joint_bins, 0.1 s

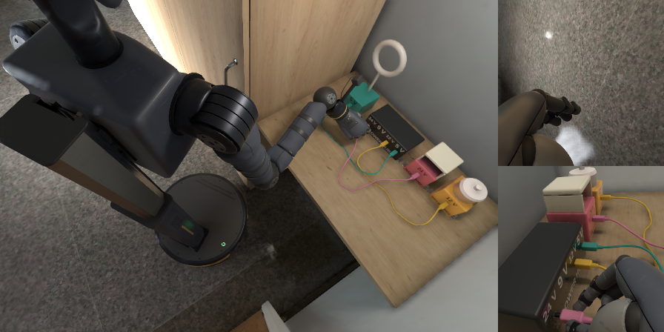R joints 6 12 16 100 -39 -85 119, 472 -544 887, 56 -39 -73, -57 -82 0, 1, tips 15 36 124, 16 60 126, 7 45 63, -10 43 56, -22 41 51. L joints -26 25 -32 103 -14 -96 77, 118 276 640, -63 11 -77, -56 -76 35, 96, tips 15 12 123, 21 -106 124, 4 -106 125, -13 -107 122, -28 -104 102. Torso joints 750. Base. Camera -152 -387 1648, 36 18 -92, 44 -90 0

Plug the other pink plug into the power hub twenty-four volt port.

129 128 128 127 128 128 128 0 128 128 128 128 128 128 128 128 128 128 128 128 128 128 128 128 128 128 128 128 128 128 255 128 128 128 128 128 128 128 128 128 128 128 128 128 128 128 128 128 128 128
